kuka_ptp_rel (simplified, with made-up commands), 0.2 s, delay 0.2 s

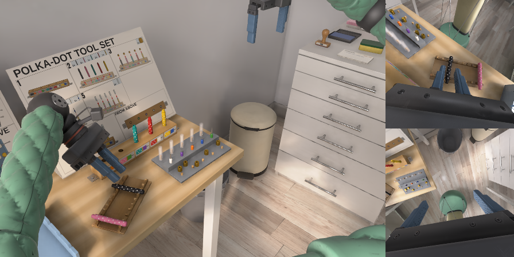R joints 94 34 -63 113 -75 116 -97, 636 -80 308, 0 0 -100, 0 -100 0, 110. L joints 76 63 -75 97 127 -109 -105, 667 392 64, -59 -39 -71, -56 83 0, 23. Torso joints 442. Camera 108 635 620, 61 -53 -59, -65 -76 1

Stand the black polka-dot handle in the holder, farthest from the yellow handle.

R: PTP_REL {A1 -0.06, A2 0.01, A3 -0.03, A4 0.05, A5 -0.06, A6 -0.04, A7 0.00}
L: PTP_REL {A1 -0.81, A2 0.28, A3 -0.38, A4 0.63, A5 -0.55, A6 1.01, A7 -0.44}
SET_torso({t1 0.9})
